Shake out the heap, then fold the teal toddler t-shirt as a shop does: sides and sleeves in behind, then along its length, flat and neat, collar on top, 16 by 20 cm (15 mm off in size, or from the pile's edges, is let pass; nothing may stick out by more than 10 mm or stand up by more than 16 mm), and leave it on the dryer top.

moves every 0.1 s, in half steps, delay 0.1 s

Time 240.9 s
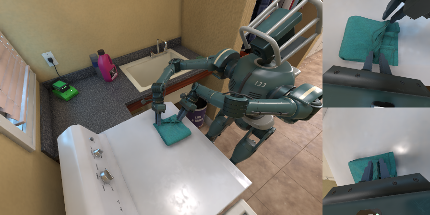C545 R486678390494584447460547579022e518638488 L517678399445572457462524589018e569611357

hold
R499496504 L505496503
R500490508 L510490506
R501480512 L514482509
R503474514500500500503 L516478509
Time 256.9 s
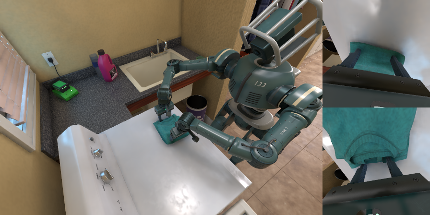C545 R496685407498600503413500451057e515634478 L514683372486595527412500452086e584634315

hold
L498508500
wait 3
R500504502
R499504504 L500508500
R497504505
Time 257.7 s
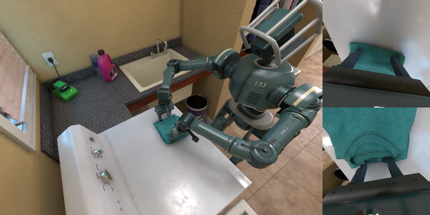C545 R496685407498600503413500451057e515634478 L514683373486595527412500452086e584634315

R497504507
R495504507
R495504507 L500508500
R495504507
hold
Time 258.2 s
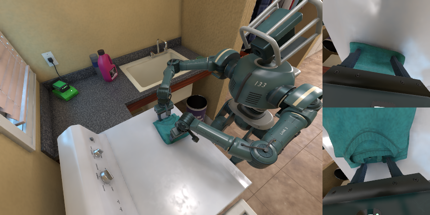C545 R495685408498600503413500451057e515634479 L514683373486595527412500452086e584634315

R497504505 L498510500
hold
L500508500
hold
hold
L500510500
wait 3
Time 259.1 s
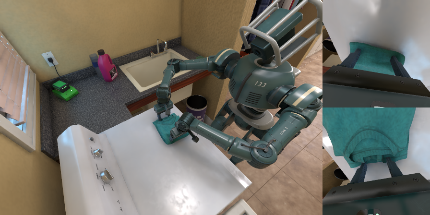C545 R495685409498600503413500451057e515634480 L514683373485595527412500452086e584634315

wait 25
R498504502
R497504503
R497504505
R497504505
R497504505
hold
hold
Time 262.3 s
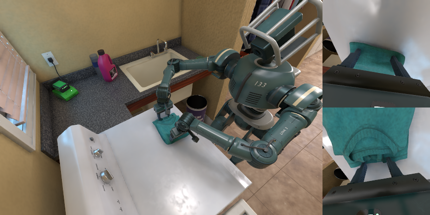C545 R494685410498600503413500451057e515634480 L514683373485595527412500452086e584634315

R498504502
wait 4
R497506503
R497504505
R495504507
hold
